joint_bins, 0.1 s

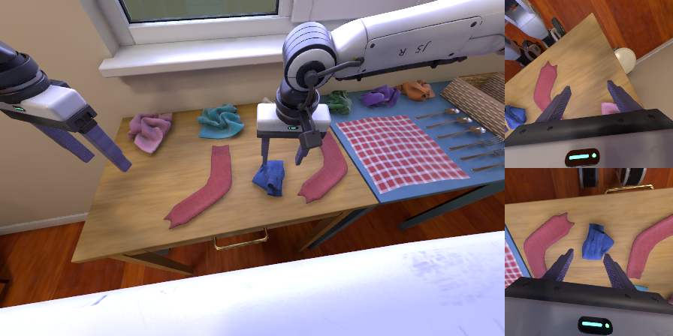R joints 111 34 -108 118 -84 78 -89, 409 -125 914, 13 -4 -99, 18 98 -1, 75. L joints 100 60 -87 110 99 -100 28, 421 282 968, 0 0 -100, 39 92 0, 90. Torso joints 317. Base. Head -8 55. Camera 141 -10 1275, 57 -8 -82, -14 -99 0

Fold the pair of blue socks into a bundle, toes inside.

126 127 129 118 136 131 122 149 128 128 128 128 128 128 128 180 128 128 128 128 128 128
